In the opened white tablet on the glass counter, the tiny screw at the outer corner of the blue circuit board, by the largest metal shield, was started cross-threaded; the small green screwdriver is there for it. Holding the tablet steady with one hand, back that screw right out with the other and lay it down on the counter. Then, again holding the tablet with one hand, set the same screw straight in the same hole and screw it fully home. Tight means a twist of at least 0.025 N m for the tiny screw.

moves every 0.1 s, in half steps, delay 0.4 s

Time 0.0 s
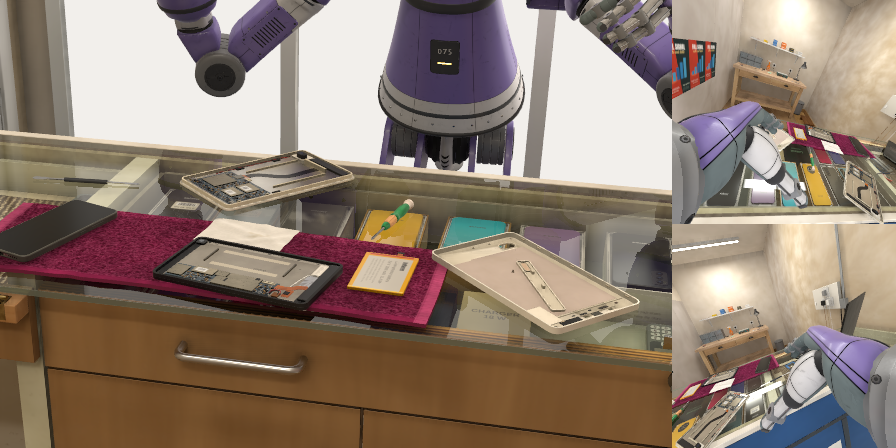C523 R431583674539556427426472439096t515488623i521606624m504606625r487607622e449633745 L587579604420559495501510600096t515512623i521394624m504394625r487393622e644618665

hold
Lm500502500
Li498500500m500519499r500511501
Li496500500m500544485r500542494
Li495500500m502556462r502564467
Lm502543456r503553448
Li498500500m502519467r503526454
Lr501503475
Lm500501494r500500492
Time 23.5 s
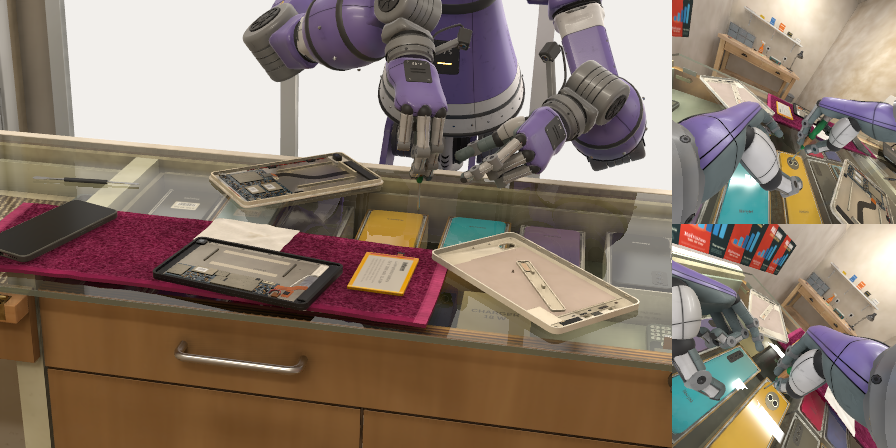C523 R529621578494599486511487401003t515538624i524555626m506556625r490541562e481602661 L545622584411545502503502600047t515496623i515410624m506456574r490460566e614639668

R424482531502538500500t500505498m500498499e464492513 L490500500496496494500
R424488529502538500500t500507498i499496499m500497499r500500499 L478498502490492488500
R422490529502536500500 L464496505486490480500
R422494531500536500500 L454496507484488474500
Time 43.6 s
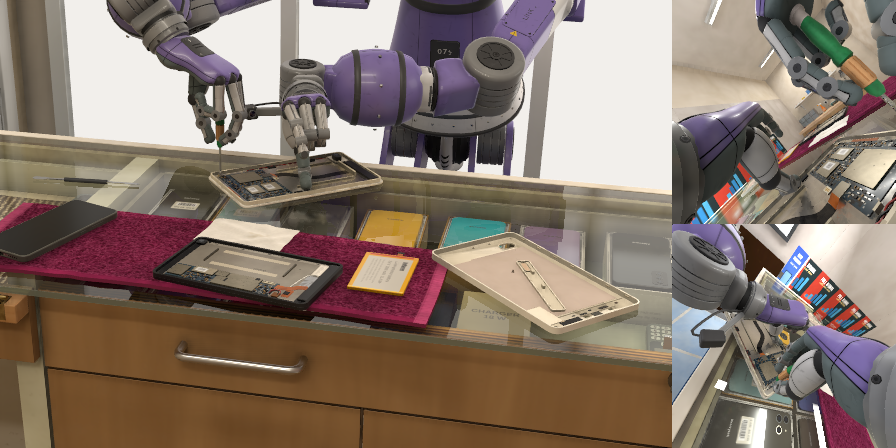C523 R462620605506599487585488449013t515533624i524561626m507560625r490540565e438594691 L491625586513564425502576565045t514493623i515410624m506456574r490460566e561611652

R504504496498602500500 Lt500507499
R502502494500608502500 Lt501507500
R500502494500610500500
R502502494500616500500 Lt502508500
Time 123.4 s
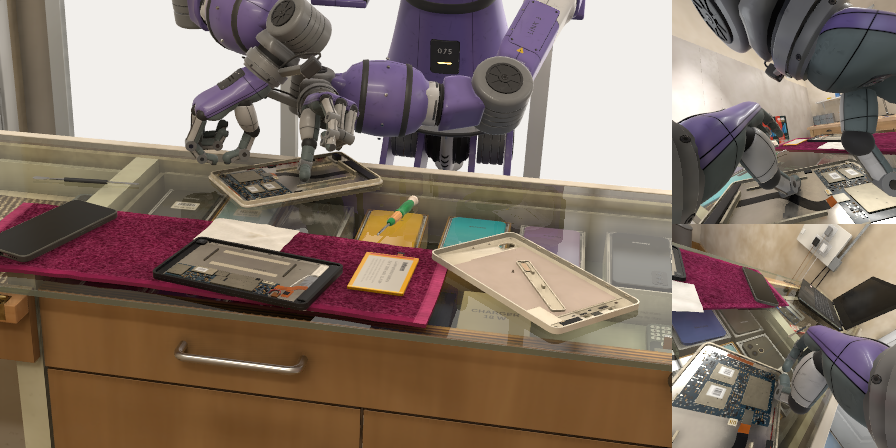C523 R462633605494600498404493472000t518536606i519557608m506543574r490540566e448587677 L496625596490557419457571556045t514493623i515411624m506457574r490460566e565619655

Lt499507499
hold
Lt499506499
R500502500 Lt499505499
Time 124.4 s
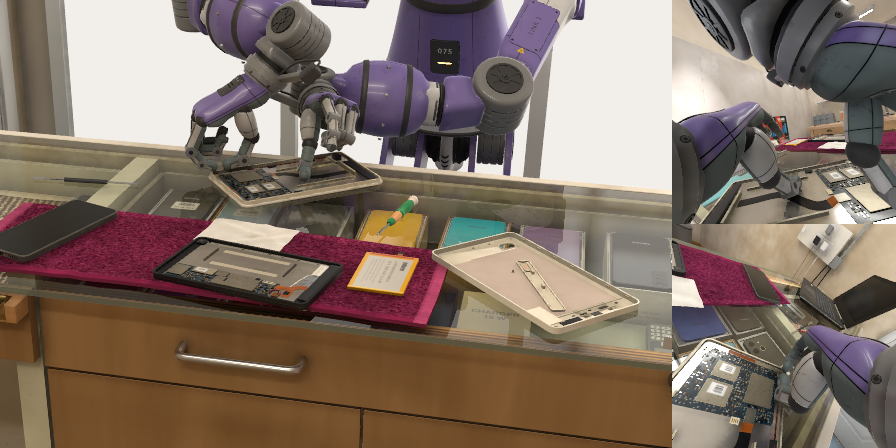C523 R462635605494600498404493472000t518536606i519557608m506543574r490540566e448588677 L496626596490557419457571555045t515494622i515411624m506457574r490460566e565619655

Lt497501500
hold
Lt497502500
Ri500499500
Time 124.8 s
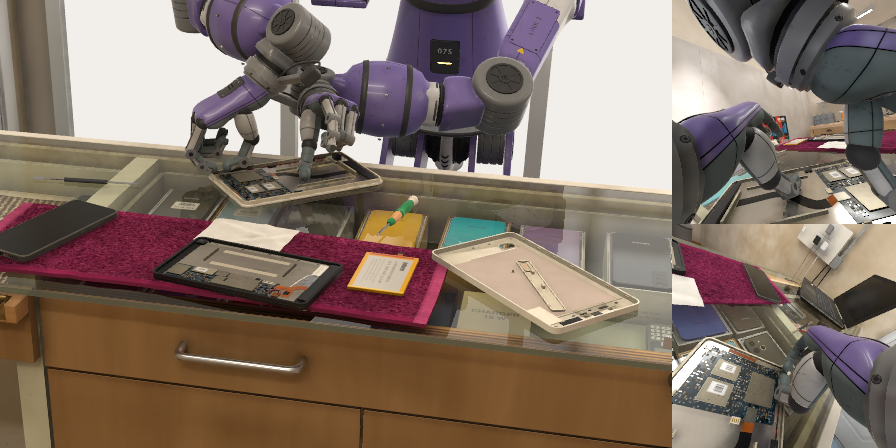C523 R462635605494600498404493472000t518536606i519557608m506543574r490540566e448589677 L496626596490557419457571556044t515493621i515411624m506457574r490460566e565620655

Rt500504500i500495500
hold
Rt500504500i501495500
Rt500503501
Rt499503500 Lt499502500
Rt500500499i500498498m500500499r500500499
Rt500502498i500495497m500500497r500500497
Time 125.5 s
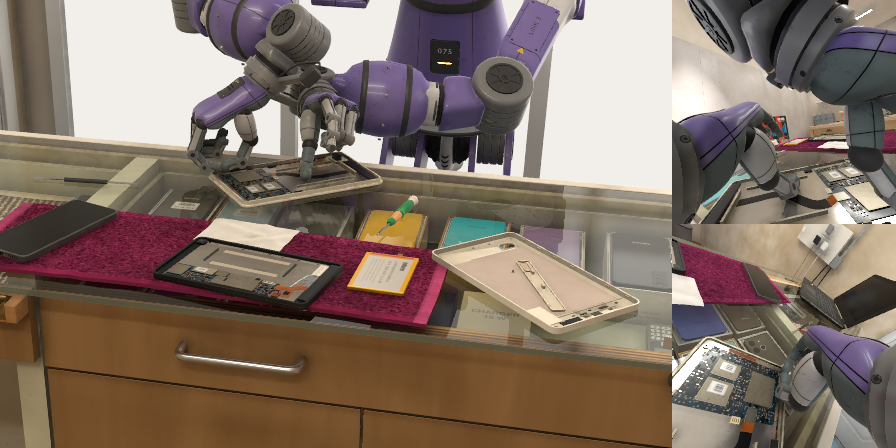C523 R462636605494600498404493472000t518540606i519553608m506543574r490540566e448589677 L496626596490557419457571556044t514493621i515411624m506457574r490460566e565619655

hold
Rm500500497r500500497
Rm500500497r500500497
Rm500500497
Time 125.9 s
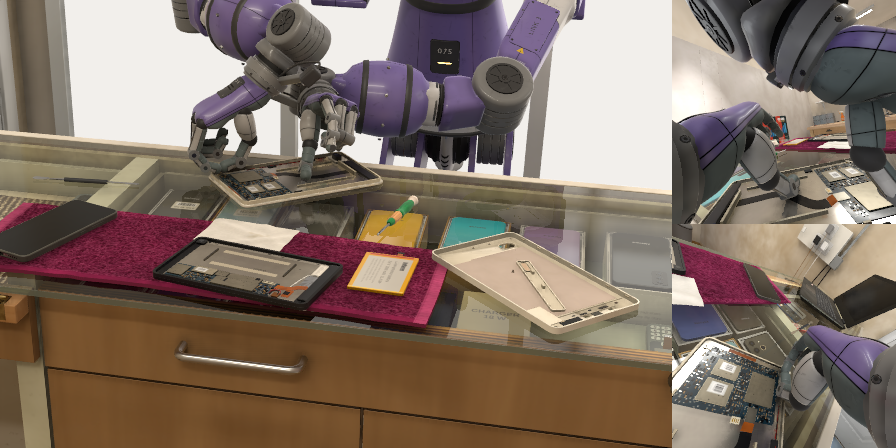C523 R462635605494600498404493472000t517540606i519553608m506543574r490540566e448589677 L496626596490558419457571556044t514493621i515411624m506457574r490460566e565619655

Rm500500497r500501497 Lt500502500
Rm500500497
Ri501497498m500501498
hold
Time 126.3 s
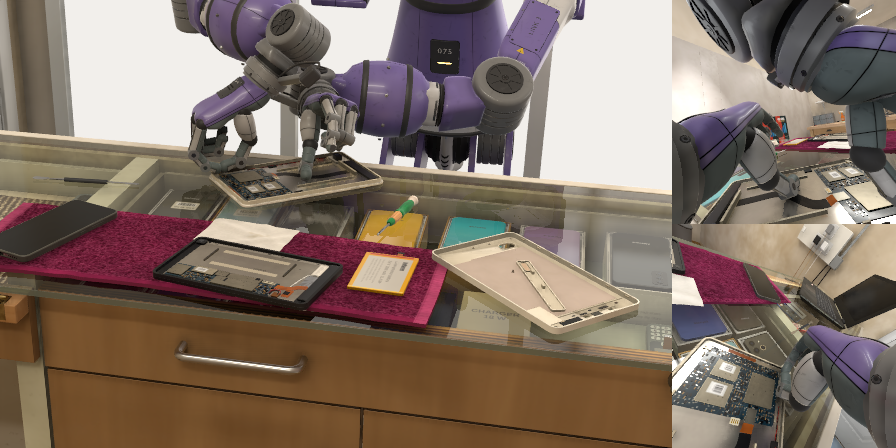C523 R462635605494600498404493472000t517540606i519552608m507543570r490540562e448589678 L496626596490558419458571556044t513493621i515411624m506457574r490460566e565619655

Rm500500501r500500501
hold
Lt501502500
Ri500497499
Rt500501499i500498499
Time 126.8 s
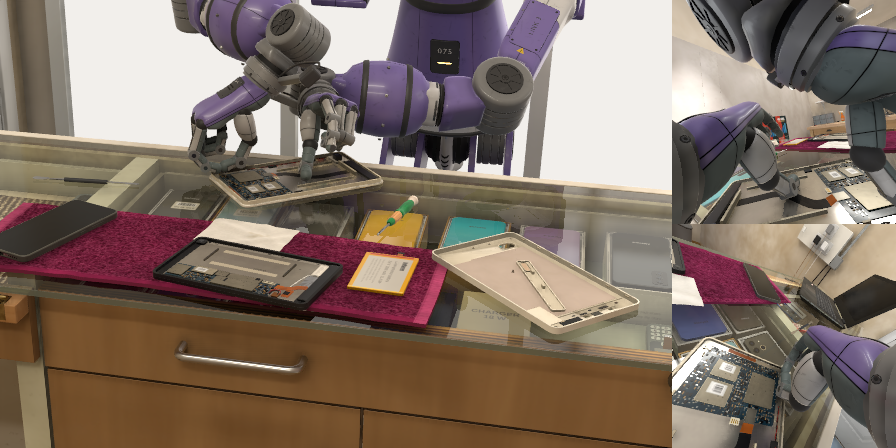C523 R462635605494600498404493472000t517541606i520552608m507544566r490541559e448589678 L496626596490558419458571556044t514493621i515411624m506457574r490460566e565620655

hold
Lt500502500
hold
hold
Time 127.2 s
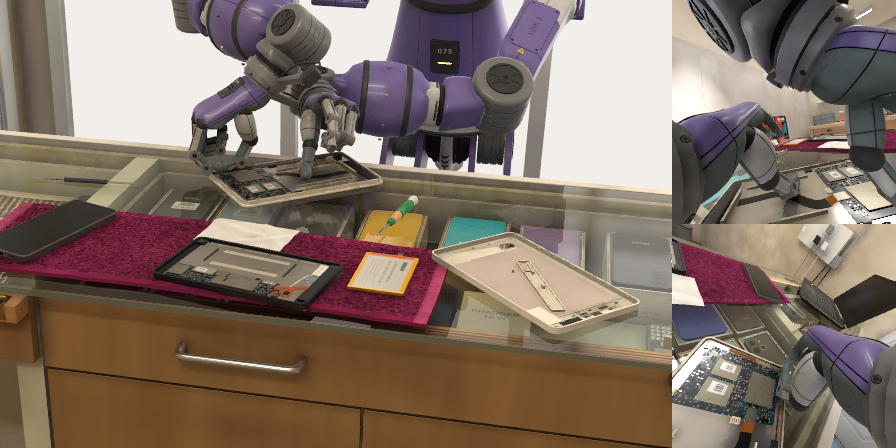C523 R462635605494600498404493472000t517540606i519552608m507544568r490541560e448589677 L496626596490558419458571556044t514493621i515411624m506457574r490460566e565620655

hold
hold
R500498500
hold
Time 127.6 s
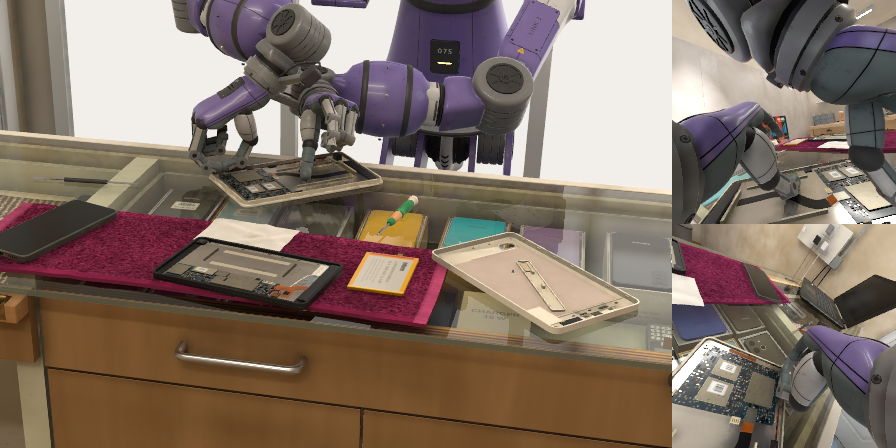C523 R462635605494600498404493472000t517540606i519552608m507544568r490541560e448589677 L496626596490558419458571556044t514493621i515411624m506457574r490460566e565620655

R500496498
R500496498
R500494500
R500494500
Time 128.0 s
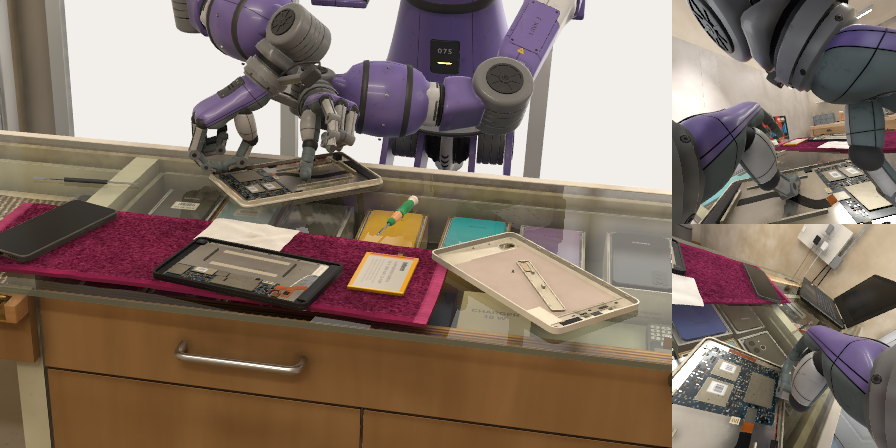C523 R462635605494600498404493472000t517540606i519552608m507544568r490541560e448589677 L496626596490558419458571556044t514493621i515411624m506457574r490460566e565620655

hold
R500498500 Lt501502500
hold
hold
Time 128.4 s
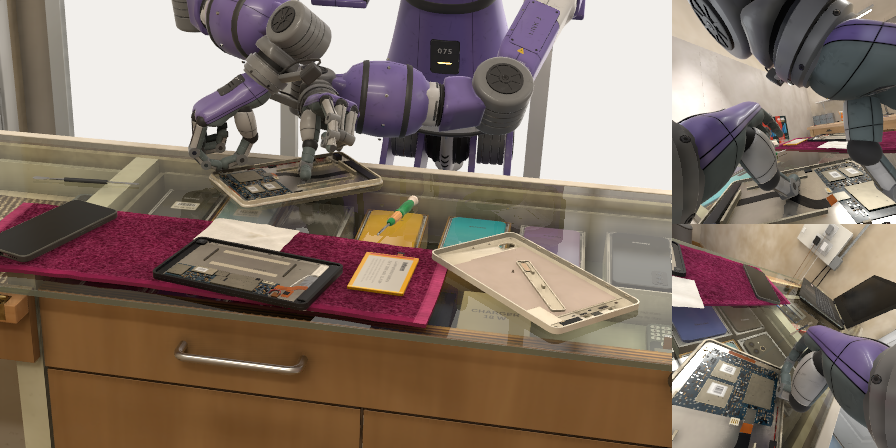C523 R462634605494600498404493472000t517540606i519552608m507544568r490541560e448588677 L496626596490558419458571556044t514493621i515411624m506457574r490460566e565620655

hold
Rt500500499i500500499m500500502r500500502
Rt500498500i499504500m500499503r500499504 L500502500t499501500
Rt500496500i499506500m500498504r500499505
Rt500497501m500499504r500499504
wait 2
Rm499501501
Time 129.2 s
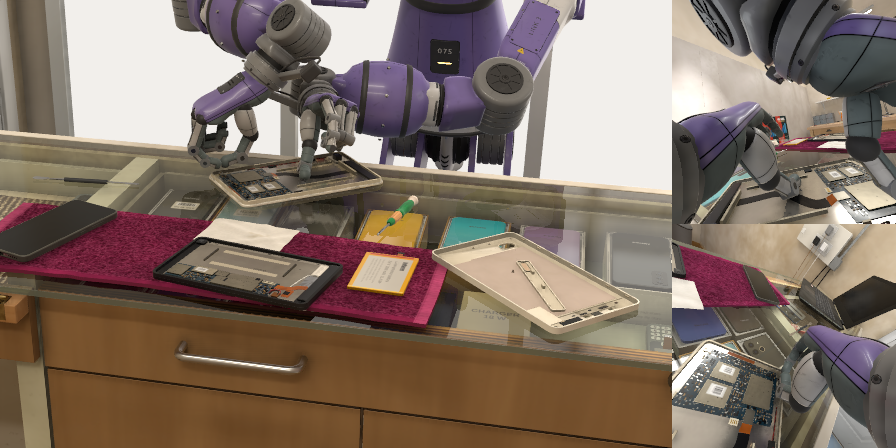C523 R462634605494600498404493472000t517539605i519554608m507543570r490541563e448588677 L496626596490557419458571556044t515493621i515411624m506457574r490460566e565620655

hold
Rm500501501 Lt498501500
R500502500m500501501
R500506500
R500508500
R500506500
R500506500
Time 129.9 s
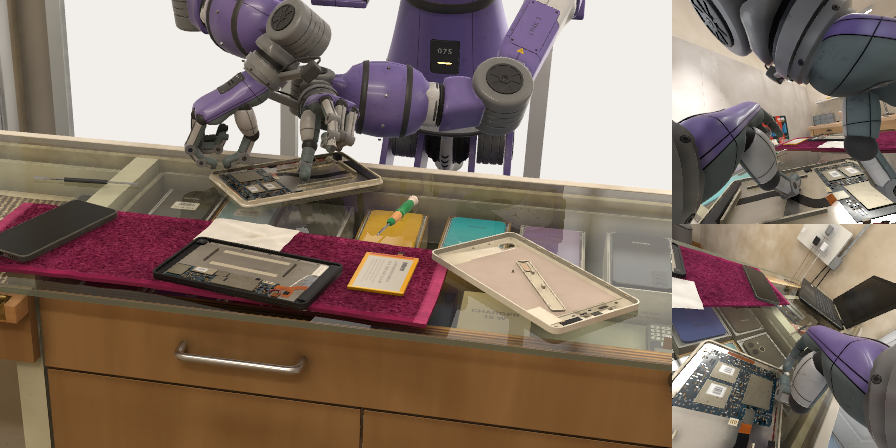C523 R462634605494600498404493472000t517536606i518558608m506543574r490540566e448588677 L496626596490558419457571556044t515492621i515411624m506457574r490460566e565620655

R500506500
Lt498501500
R500502498
hold
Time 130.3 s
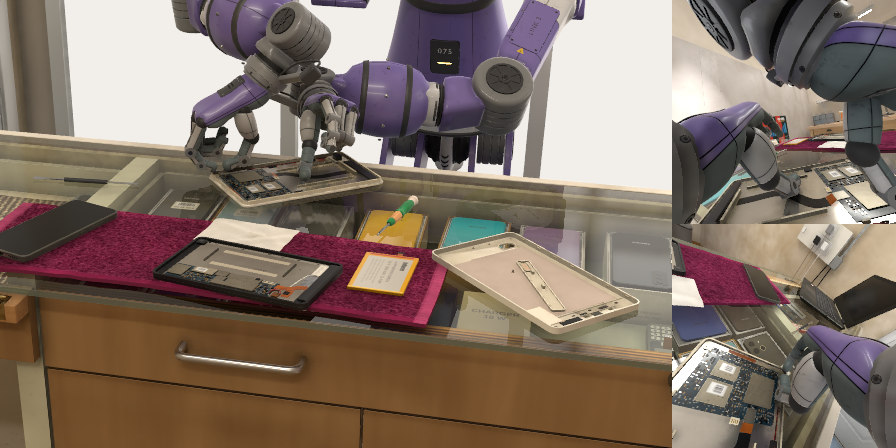C523 R462635605494600498404493472000t517536606i518558608m506543574r490540566e448589677 L496626596490558419457571556044t515492621i515411624m506457574r490460566e565620655

R500502500
hold
hold
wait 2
Ri500500501
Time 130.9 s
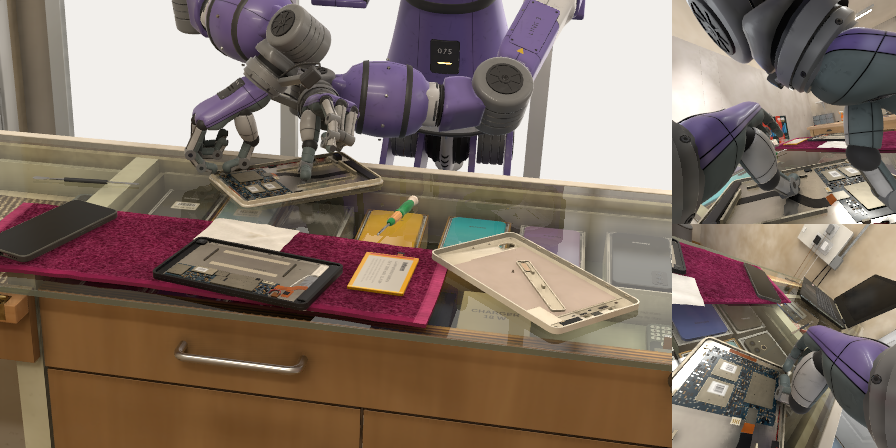C523 R462636605494600498404493472000t517536606i518558608m506543574r490540566e448589677 L496626596490558419457571556043t515492621i515411624m506457574r490460566e565620655

Rt500504500i500496501
hold
Rt500504500i500496500
Rt500504500i500496500 Lt498501500
Rt500500499i500499499
Rt501502498i501497498m500500497r500500497 Lt499501500
Rt501502498
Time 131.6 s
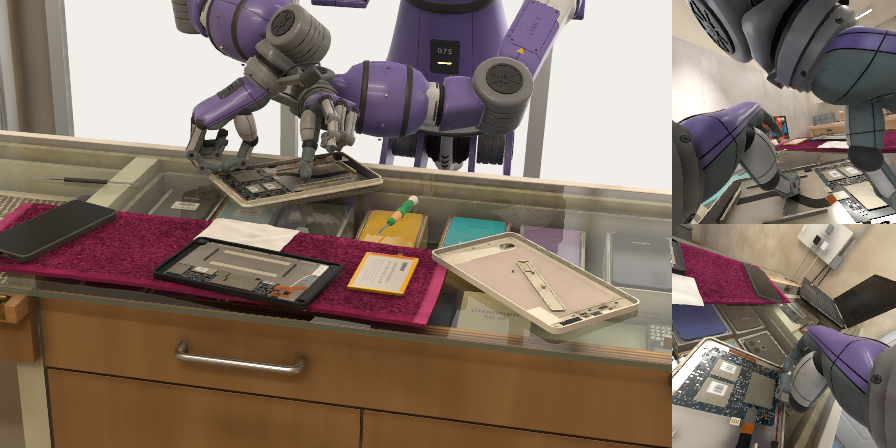C523 R462636605494600498404493472000t517539606i519555608m506543574r490540566e448589677 L496626596490558419457571556043t514492621i515411624m506457574r490460566e565620655

Rt501503499m500500497r500500497 Lt500501500
Ri500497499m500500497r500500497
Rm500500497
Rm500500497r500501498 Lt501500500
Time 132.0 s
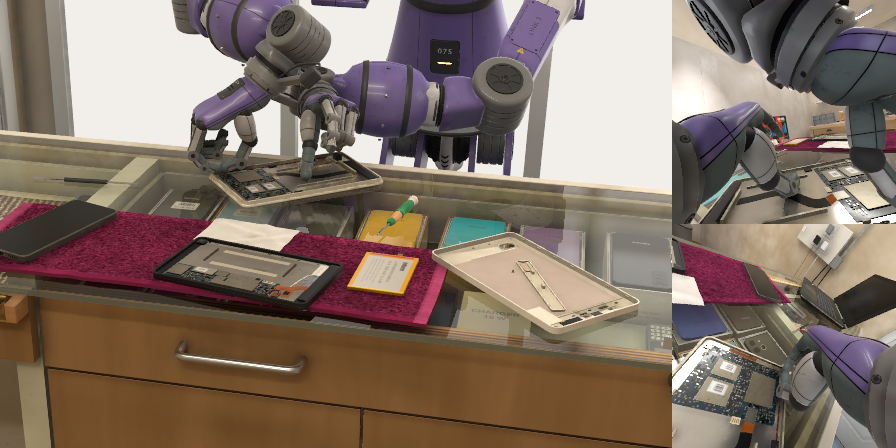C523 R462636605494600498404493472000t517540606i519553608m506543574r490540565e448589677 L496626596490558419457571556043t514492621i515411624m506457574r490460566e565620655

R500498500m500500497r500501498
hold
R500496500 Lt500502501
R500494500t500502499 Lt500503502
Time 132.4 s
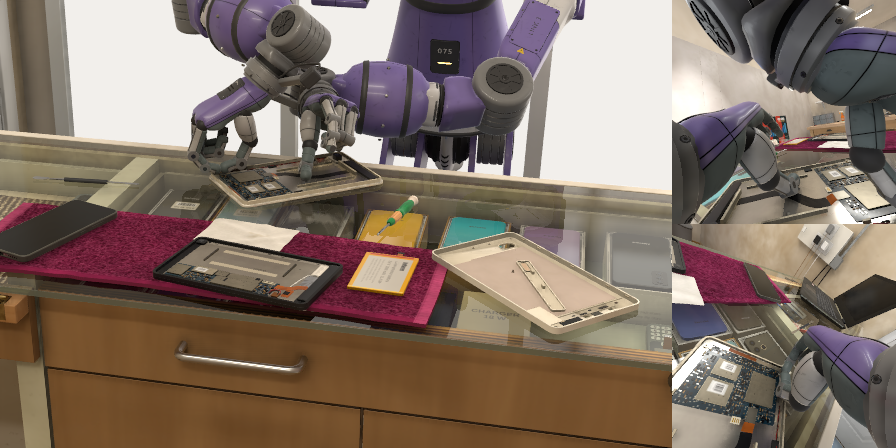C523 R462636605494600498404493472000t518540606i519553608m506544569r490540561e448589677 L496626596490558419458571556043t514492621i515411624m506457574r490460566e565620655

R500492500m500500501 Lt500504502
R500492500r500500501 Lt500505502
R500494498 Lt500506501
Lt499507500
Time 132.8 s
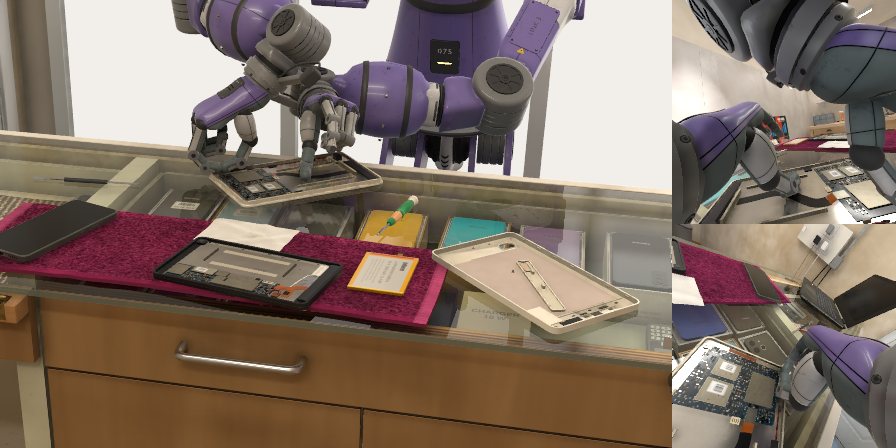C523 R462635605494600498404493472000t518540606i519553608m506544567r490541559e448589678 L496626596490557419458572556043t515491621i515411624m506457574r490460566e565620655

Lt498508500
R500500500 Lt499509499
hold
R498492500 Lt499510499
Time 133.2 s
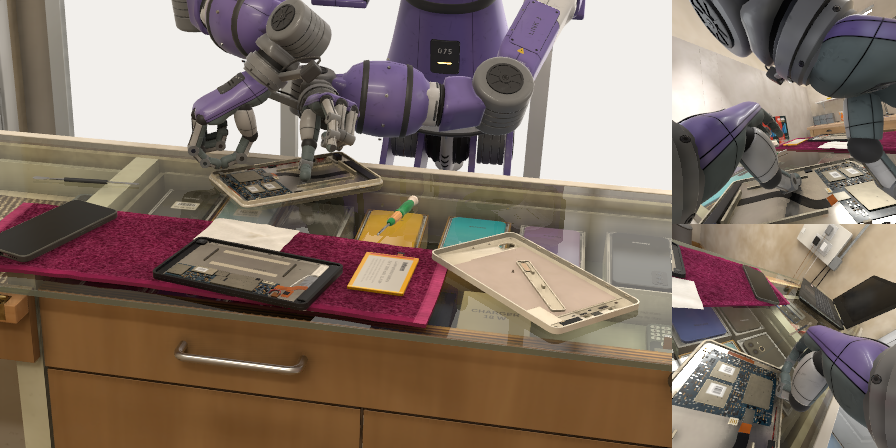C523 R462634605494600498404493472000t518540606i519553608m506544567r490541560e448588677 L496626596490557419458572556043t515492624i515411624m506457574r490460566e565620655

R498482502e498484498 Lt498510499
R498468504
R498456508 Lt499510499
R496452514e492472504
R496452518e486462512 Lt499509499
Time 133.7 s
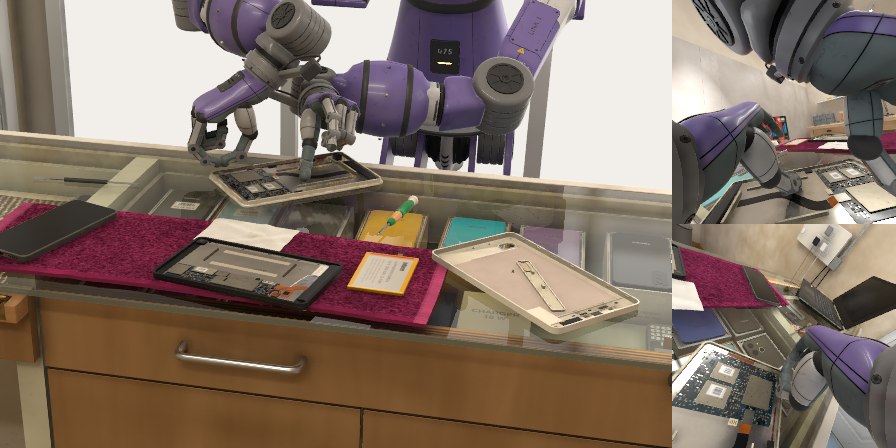C523 R462633605494600498404493472000t518540606i519553608m506544567r490541560e448588677 L496625596490557419457572555044t515493623i515411624m506457574r490460566e565619655

R496458518e488462510
R496468514e492470508 Lt499508498
R496480510e494482506
Lt498507498
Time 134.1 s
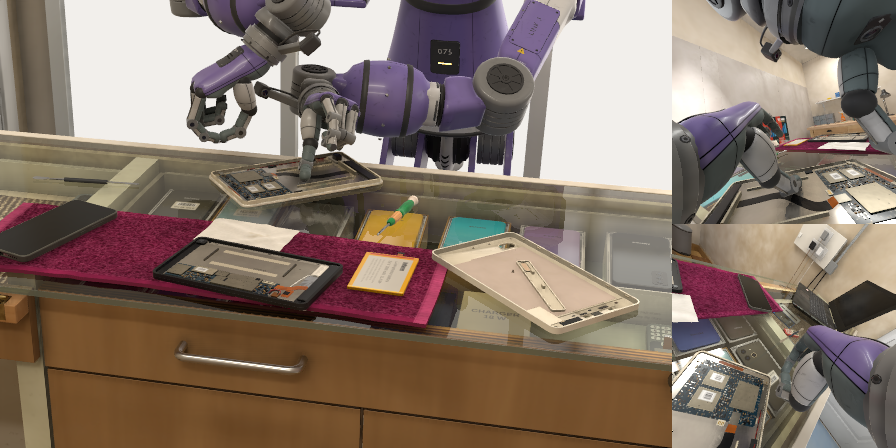C523 R461624608494600498404493472000t518540606i519553608m506544567r490541560e447583678 L496625596490557419457572555045t515494623i515411624m506457574r490460566e565620655

Lt498505499
Lt498504499
Lt498503499
R500508500
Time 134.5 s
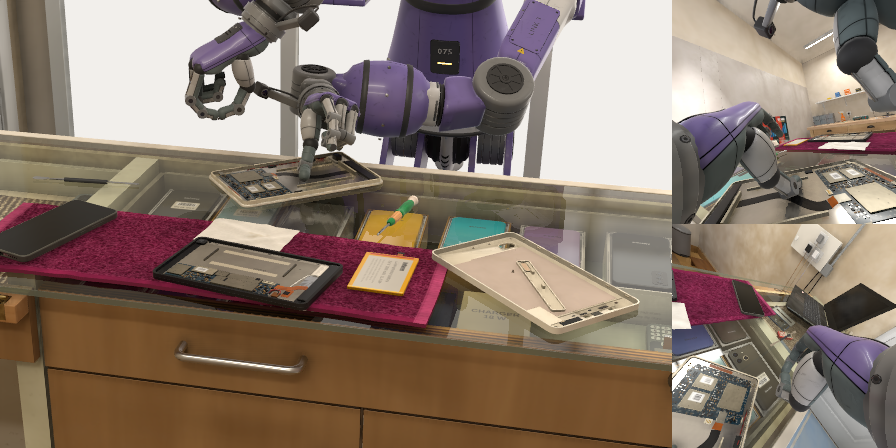C523 R461618610494600498404493472000t518540606i519553608m506544567r490541560e444577680 L496625596490557419457571555046t516494622i515411624m506457574r490460566e565620655

R498518502e500498500
R496532504e498496502 Lt497504499
R496542504e498502502
R496548504 Lt496504499
R494550504
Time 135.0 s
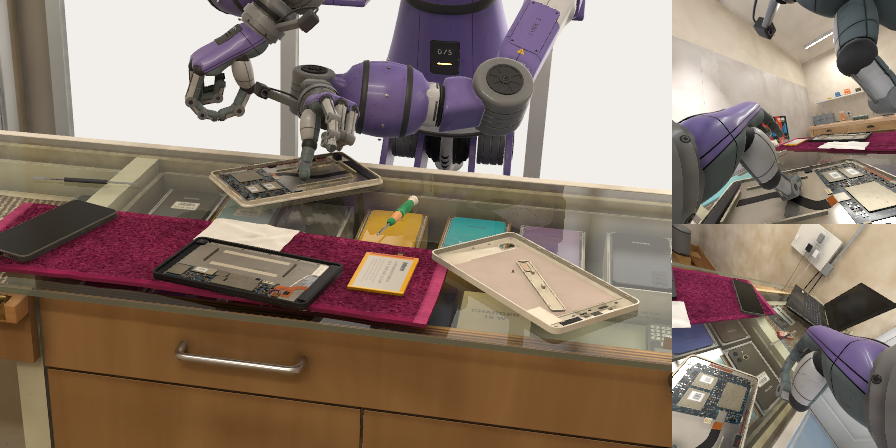C523 R461619610494600498404493472000t518540606i519553608m506544567r490541560e444577680 L496626596490557419457571555045t516494621i515411624m506457574r490460566e565620655

R496544504
R498536502
R500528500 Lt496505500
R500520500
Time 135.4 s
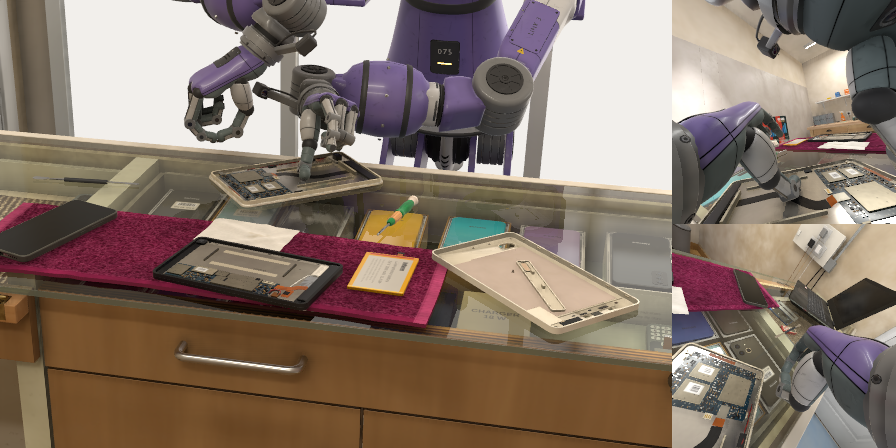C523 R460628611494600498404493472000t518540606i519553608m506544567r490541560e444578681 L496626596490557419457571555046t515494620i515411624m506457574r490460566e565620655

R500514500
R500510500
R500506498 Lt497505499
Lt497506499
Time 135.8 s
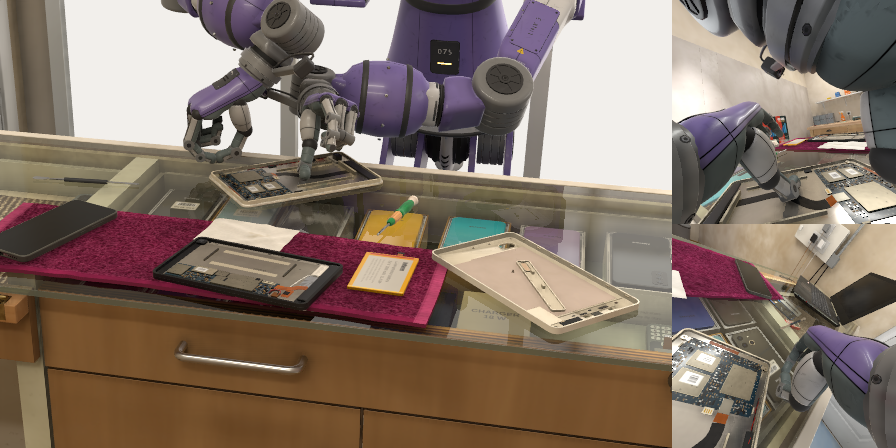C523 R459635612494600498404493472000t518540606i519553608m506544567r490541560e443582682 L496626596490557419457571555046t514494620i515411624m506457574r490460566e565620655

hold
Lt497506499
Lt497506499
R500502500 Lt497507499
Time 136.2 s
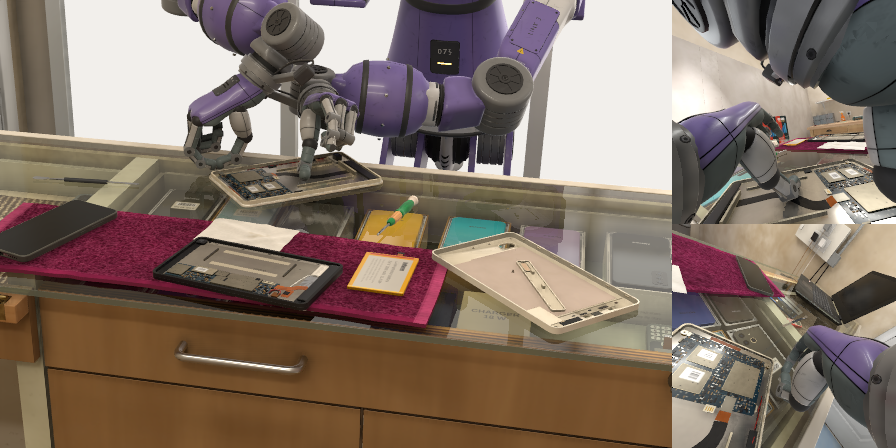C523 R459636612494600498404493472000t518540606i519553608m506544567r490541560e443583682 L496626596490557419457571555046t514495620i515411624m506457574r490460566e565620655

hold
Lt497507499
R500502500 Lt497508499
Lt497509499
Lt497510499
Lt497509499
Lt497511499
Lt497509499
Lt497511499
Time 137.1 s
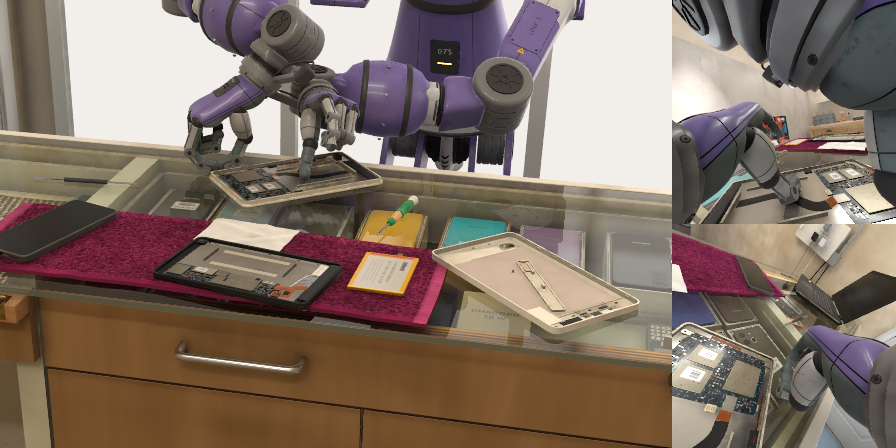C523 R459637612494600498404493472000t518540606i519553608m506544567r490541560e444583682 L496625596490557419457571555048t514496619i515411624m506457574r490460566e565620655

R498502500 Lt497509499
Lt497510499
Lt497509499
Lt497510498
Lt497508498
Lt497510498
Lt497508499
R500502500 Lt496509499
Lt496508499
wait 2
Lt496508499
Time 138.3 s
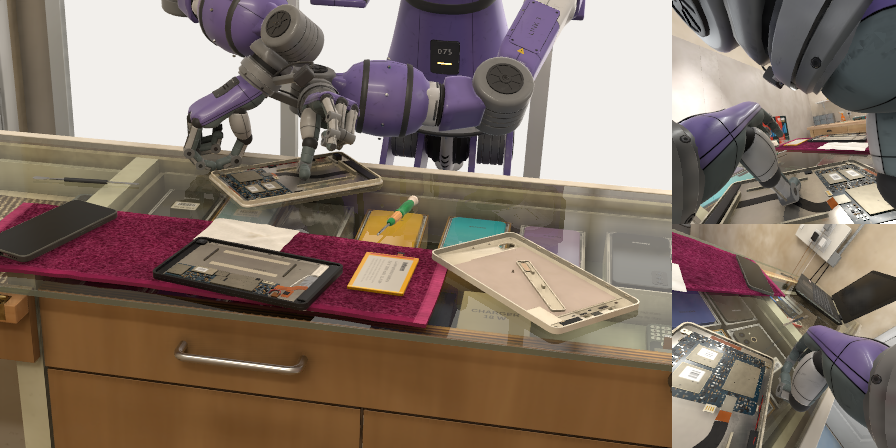C523 R459637612494600498404493472000t518540606i519553608m506544567r490541560e443583682 L496625596490557419457571555048t514497619i515411624m506457574r490460566e565620655

R500502500 Lt495510499
Lt495508499
Lt495510498
Lt496508498
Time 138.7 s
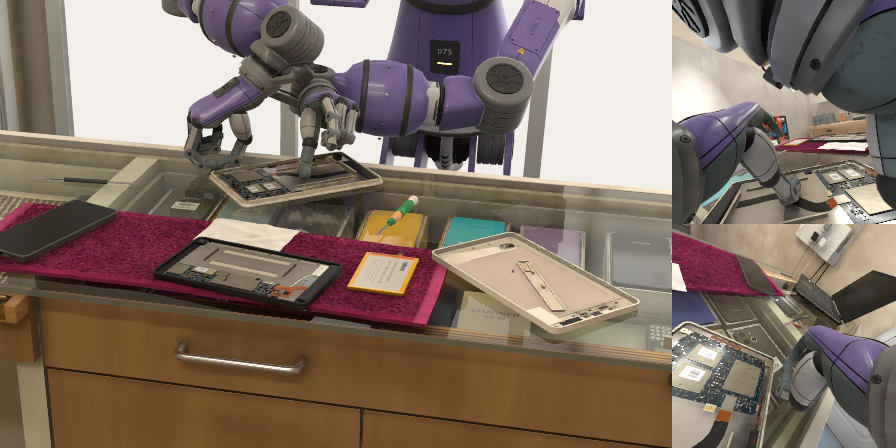C523 R459637612494600498404493472000t518540606i519552608m506544567r490541560e443583682 L496625596490557419457571555048t514497619i515411624m506457574r490460566e565620655

Lt496510498
Lt496508499
hold
Ri500499499m500500501
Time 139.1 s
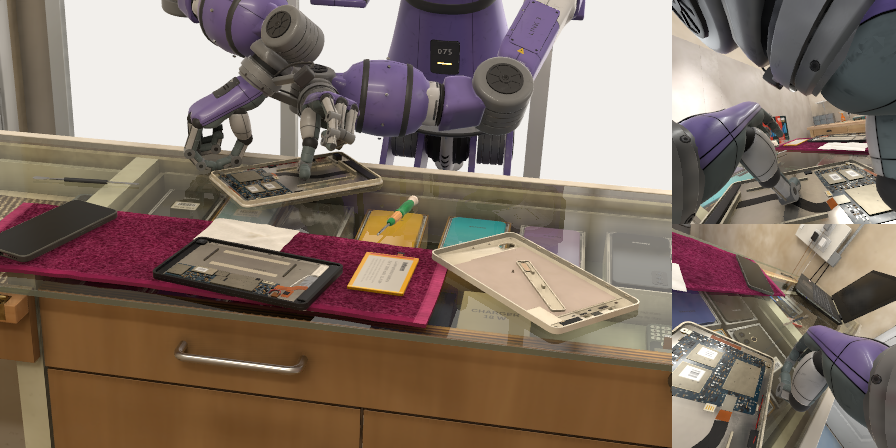C523 R459637612494600498404493472000t518540606i519552607m506544567r490541560e443583682 L496625596490557419457571555048t514497620i515411624m506457574r490460566e565620655

R500500498t500501499r500500501 Lt496510499
Ri500499500
Rt500501500i500499500r500500501 Lt496508499
Rt500499500i500501500m500500499r500500499 Lt496510498
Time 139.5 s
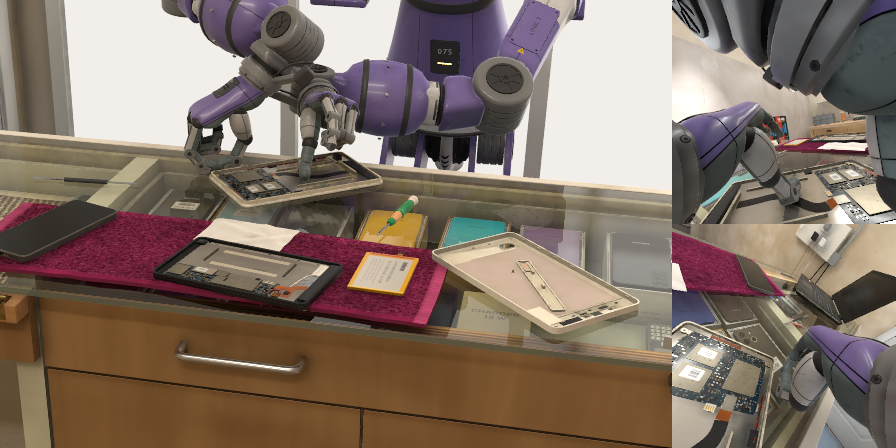C523 R459637612494600498404493472000t518540606i519552607m506544567r490541560e443583682 L496625596490557419457571555048t513497619i515411624m506457574r490460566e565620655

Rt500498500r500500499 Lt496508498
Rt500497500i500502500 Lt496509498
Rt500494500i499507500m500500502r500500502 Lt496509499
Rt500494500i499507500r500499504 Lt496511499
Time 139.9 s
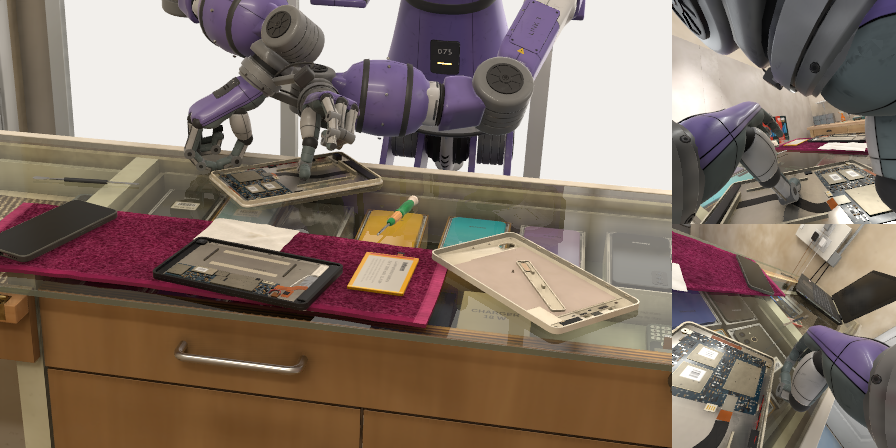C523 R459637612494600498404493472000t518540606i519553608m506543568r490541561e444583682 L496625596490557419457571555049t513497620i515411624m506457574r490460566e565619655

Ri499506500r500499504 Lt496509499
Rm500500502r500499503
Rm500500502r500500502 Lt496511498
Rm500500502 Lt496508498
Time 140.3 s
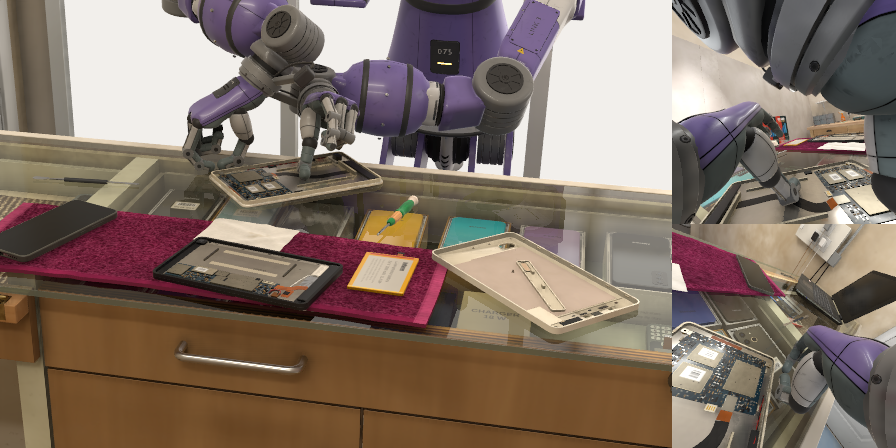C523 R459637612494600498404493472000t517536606i519557608m506543568r490541561e444583682 L496625596490557419457571555049t513497619i515411624m506457574r490460566e565620655

Rm500500502
Rm500500502
Rm500500502 Lt496510499
Rm500500502 Lt496511499
Lt496509499
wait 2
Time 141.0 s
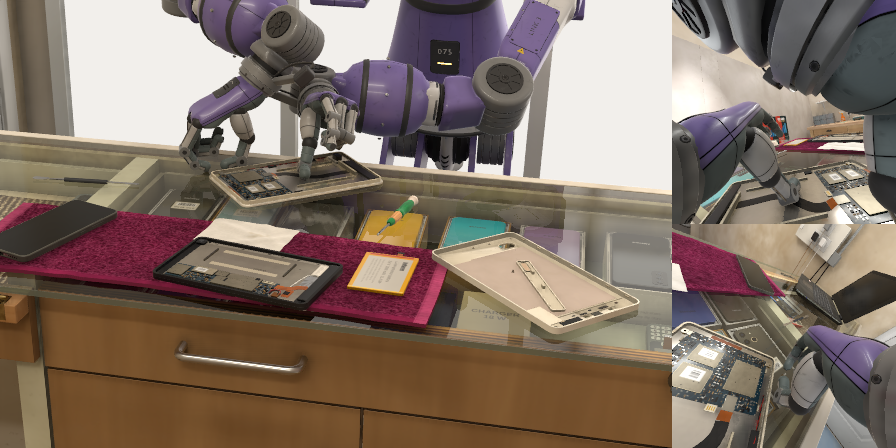C523 R459637612494600498404493472004t517533606i518561608m507543573r490540566e444583682 L496625596490557419457571555049t513498620i515411624m506457574r490460566e565620655

R500498500 Lt496511498
R500492500 Lt496508498
R500486500 Lt496508499
R498484500 Lt496508499
R498482500 Lt496511499
R500482498 Lt496508499
R500488498 Lt496510498
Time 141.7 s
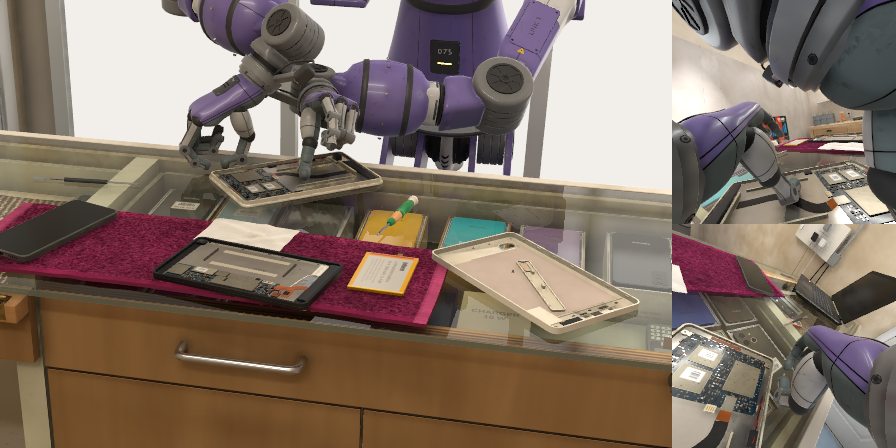C523 R459636612494600498404493472004t517533606i518561608m507543574r490540566e443583682 L496625596490557419457571555049t513497619i515411624m506457574r490460566e565619655

Re500490500 Lt496508498
R500500500 Lt496510498
Lt496509499
Lt496511499
